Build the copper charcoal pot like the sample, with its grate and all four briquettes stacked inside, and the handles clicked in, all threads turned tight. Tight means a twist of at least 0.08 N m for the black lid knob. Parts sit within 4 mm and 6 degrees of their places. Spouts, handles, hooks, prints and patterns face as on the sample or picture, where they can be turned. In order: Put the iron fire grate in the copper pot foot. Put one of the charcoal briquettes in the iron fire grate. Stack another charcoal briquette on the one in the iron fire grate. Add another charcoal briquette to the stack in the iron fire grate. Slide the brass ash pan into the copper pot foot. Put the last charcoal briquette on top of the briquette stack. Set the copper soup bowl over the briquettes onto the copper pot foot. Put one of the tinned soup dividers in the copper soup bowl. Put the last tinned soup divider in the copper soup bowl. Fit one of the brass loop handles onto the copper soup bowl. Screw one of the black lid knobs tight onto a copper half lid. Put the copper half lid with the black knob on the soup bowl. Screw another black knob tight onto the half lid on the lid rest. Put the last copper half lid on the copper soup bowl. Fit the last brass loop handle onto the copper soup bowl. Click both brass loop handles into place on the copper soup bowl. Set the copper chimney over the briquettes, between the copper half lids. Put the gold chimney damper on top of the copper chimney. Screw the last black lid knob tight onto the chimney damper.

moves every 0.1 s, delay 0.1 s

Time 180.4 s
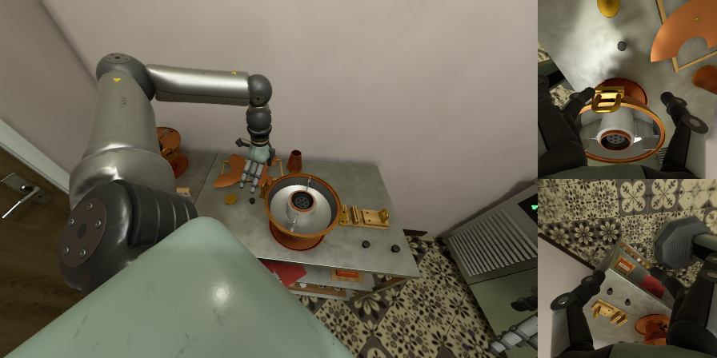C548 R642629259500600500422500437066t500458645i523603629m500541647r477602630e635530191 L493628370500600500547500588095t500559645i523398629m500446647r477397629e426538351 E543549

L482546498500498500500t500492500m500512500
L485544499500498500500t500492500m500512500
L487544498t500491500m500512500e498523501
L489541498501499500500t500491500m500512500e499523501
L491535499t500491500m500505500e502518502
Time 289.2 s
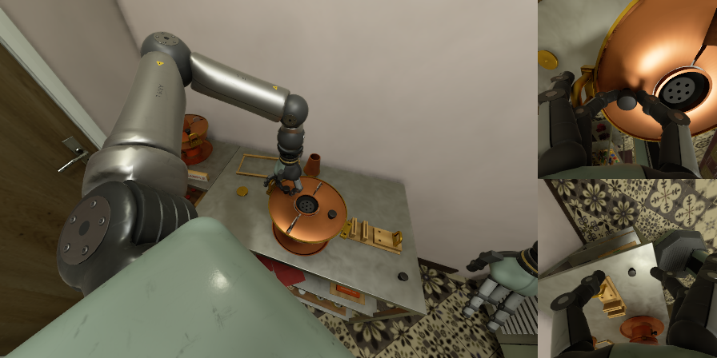C549 R642640283500600499445499416066t500458645i523603629m500541647r477602630e633534217 L518632353501600498581498442022t500522644i523419644m500483645r477420644e449531356 E543549

R485514546500491500500 L499489499t500505500i500487491m500485502r500488492
R485514546500492500500 L500478499i500489492m500495501r500490493
R486514544501492500500 L500467500500498500500i500492493m500502500r500492494
R487513541501492500500 L499463502500494501500
R488511535501493499500 L498474509500483501500i500497497m500504500r500495496
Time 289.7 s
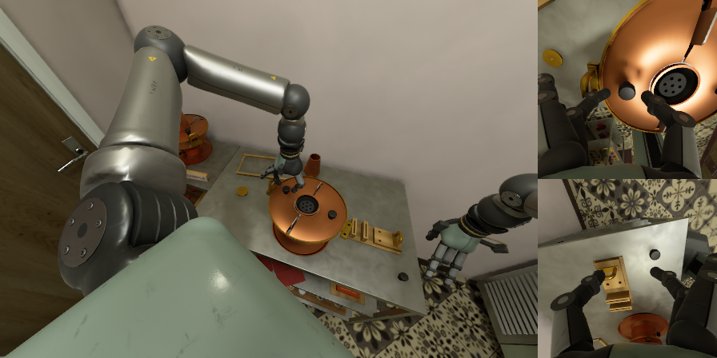C549 R634648308500600499459499409066t500458645i523603629m500541647r477602630e623541241 L518624353501600498582498443044t500530645i523401632m500468647r477402633e447527354 E543549

R491510528501495499500 L497491516501471501500
R495513516e485520519 L497500520501465501500e502503501
R498514506500499500500e492519510 L498500520500464501500e503501501
R500509499 L498499519500465501500e503502501
L498499517501467501500e504504502
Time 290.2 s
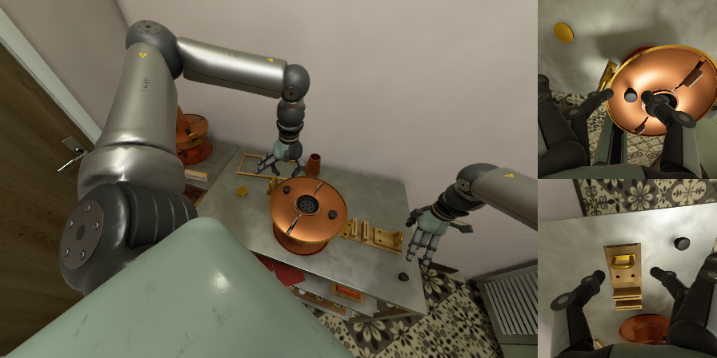C549 R630655321500600499467499406066t500458645i523603629m500541647r477602630e614551254 L516617363501600499600499498040t500530645i523398629m500472647r477397629e446526354 E543549

L497499515501472501500e504503502
L497499513501476501500e504501501
L498500509501482501500
L499499506500487500500
L500498503500493500500
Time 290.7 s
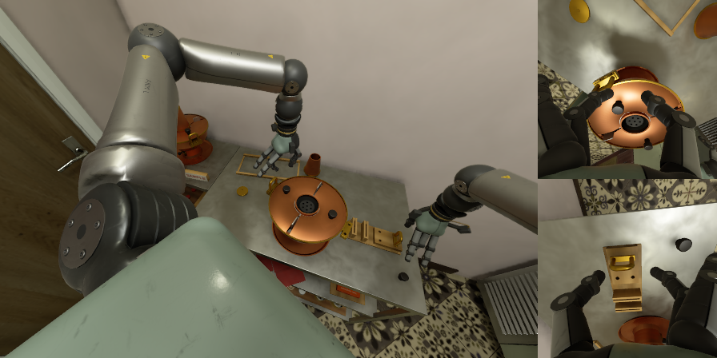C549 R629655321500600500467500406066t500458645i523603629m500541647r477602630e614551254 L515617370499600500592501540040t500530645i523398629m500472647r477397629e446527354 E543549

hold
L500499498
hold
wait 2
R500499498
R501499498 L500499498
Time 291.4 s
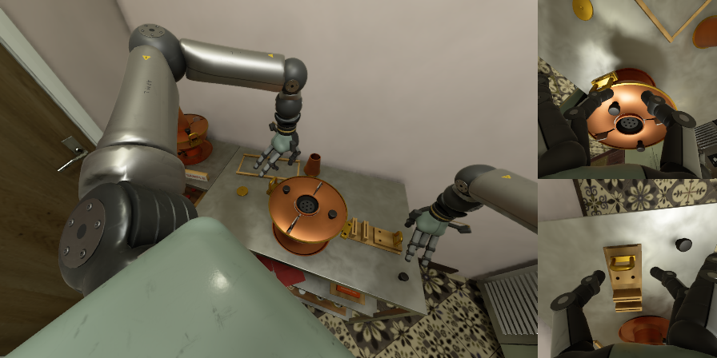C549 R630655321500600500467500406066t500458645i523603629m500541647r477602630e614550254 L515617371500600500589501545040t500530645i523398629m500472647r477397629e446527354 E543549

hold
R500499498
hold
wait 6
R498506502501498500500
R497513506501497500500
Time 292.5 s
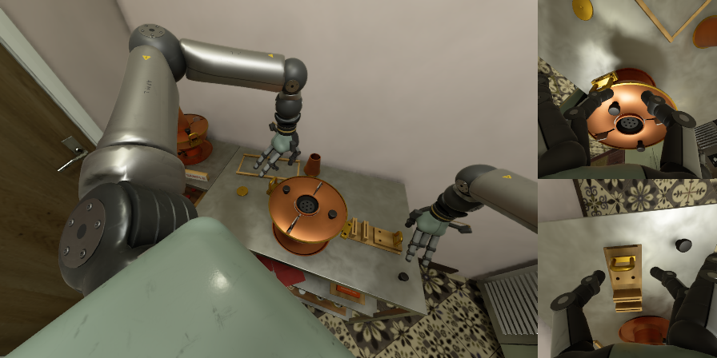C549 R630656322500600500468500405066t500458645i523603629m500541647r477602630e613551255 L515617371500600500589501545040t500530645i523398629m500472647r477397629e446527354 E543549

R498520505
R499523502
R499521499
R500515498e493520506
R500508497
